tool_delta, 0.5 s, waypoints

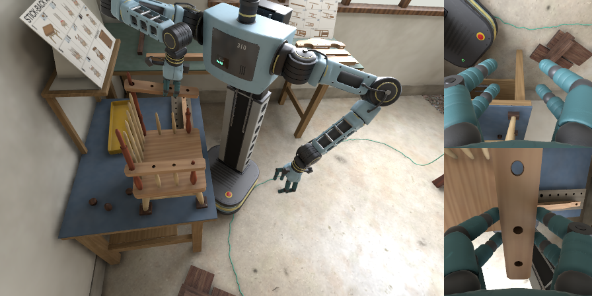R -151 522 704, -21 96 16, -13 -19 97, 35, tips 19 -26 131, 19 26 131, -19 26 131, -19 -26 131. L 344 851 503, -20 98 -4, 18 0 -98, 50, tips 19 33 131, 19 -33 131, -19 -33 131, -19 33 131. Base. Camera 1595, 7 77 63, 100 -9 0

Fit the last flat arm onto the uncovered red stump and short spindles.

R496496516499501500485t500522493i500465483m500465483r500534485 L500500500500500500499t500500500i500500500m500500500r500500500 B500500500
